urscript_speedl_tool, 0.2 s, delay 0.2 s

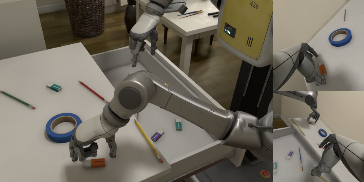R 25 495 830, 0 100 -1, -70 0 -71, 57, tips 10 1 134, 16 101 136, 7 47 80, -11 44 71. L -116 580 477, 0 100 0, 99 0 17, 55, tips 11 -2 134, 16 -100 135, 7 -47 81, -11 -44 71. Camera 777, 0 61 79, 100 0 0

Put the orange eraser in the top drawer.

speedl(in_tool([0.000, 0.000, 0.000, 0.00, 0.00, 0.00]), a=5) # right
rq_move(114) # right
set_thumb([0.000, 0.000, 0.000]) # right
set_index([0.000, 0.000, 0.000]) # right
set_middle([0.000, 0.000, 0.000]) # right
set_ring([0.000, 0.000, 0.000]) # right
speedl(in_tool([-0.004, 0.000, 0.020, 0.00, 0.00, 0.00]), a=5) # left
rq_move(119) # left
set_thumb([0.000, 0.000, 0.000]) # left
set_index([0.000, 0.000, 0.000]) # left
set_middle([0.000, 0.000, 0.000]) # left
set_ring([0.000, 0.000, 0.000]) # left
